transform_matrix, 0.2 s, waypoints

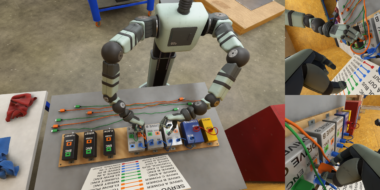R 567 -286 929, 68 0 -73, 0 100 -1, 6, tips 13 26 105, 13 52 106, 6 38 53, -8 37 46. L 605 -166 1050, 70 -50 -52, 48 86 -18, 20, tips 12 -17 105, 12 -62 105, 5 -36 62, -8 -34 55. Base. Camera 793 -331 1778, -48 10 -87, 13 99 4
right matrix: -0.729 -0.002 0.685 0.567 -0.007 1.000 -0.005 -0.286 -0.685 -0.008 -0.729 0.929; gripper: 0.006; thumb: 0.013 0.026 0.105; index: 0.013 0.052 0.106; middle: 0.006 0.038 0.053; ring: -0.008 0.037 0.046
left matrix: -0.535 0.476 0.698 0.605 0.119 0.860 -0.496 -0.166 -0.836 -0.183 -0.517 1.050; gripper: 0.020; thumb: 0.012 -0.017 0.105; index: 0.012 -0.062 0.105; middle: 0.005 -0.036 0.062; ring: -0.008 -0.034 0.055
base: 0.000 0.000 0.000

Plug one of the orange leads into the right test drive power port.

right matrix: -0.726 -0.002 0.688 0.567 -0.015 1.000 -0.014 -0.286 -0.688 -0.021 -0.726 0.921; gripper: 0.000; thumb: 0.013 0.039 0.101; index: 0.015 0.039 0.101; ring: -0.008 0.036 0.047
left matrix: -0.540 0.475 0.695 0.604 0.120 0.860 -0.495 -0.166 -0.833 -0.184 -0.522 1.050; middle: 0.005 -0.037 0.061
